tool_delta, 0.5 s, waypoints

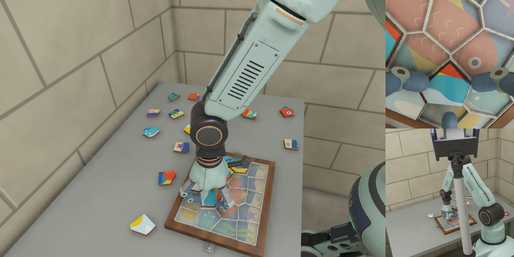R 15 551 376, 0 100 1, -32 1 -95, 50, tips 0 -33 134, 29 17 134, -29 16 134. Base. Camera 580, -3 64 77, 100 5 0

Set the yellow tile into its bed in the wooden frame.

R466437485500500557497t500501499i499499498m501500499 B500500500
